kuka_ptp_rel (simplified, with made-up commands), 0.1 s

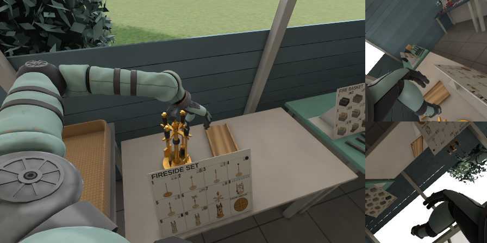R joints -15 65 3 109 -23 13 -13, 460 -438 438, 97 -26 -2, 26 96 -5, 51, tips 13 8 105, 20 72 106, 6 72 105. L joints 61 77 -68 111 98 -48 14, 456 230 390, 1 1 -100, -68 73 0, 52, tips 12 -7 105, 20 -72 105, 5 -72 106. Torso joints 411. Base. Head 32 44. Camera 64 43 831, 61 38 -69, 53 -85 0

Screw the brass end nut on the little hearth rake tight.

R: PTP_REL {A1 0.00, A2 -0.06, A3 -0.02, A4 -0.01, A5 -0.03, A6 0.02, A7 -0.04}
R: GRIP(52.5)
L: PTP_REL {A1 0.44, A2 -0.61, A3 -0.24, A4 1.50, A5 -2.16, A6 -0.52, A7 3.32}
L: GRIP(52.9)
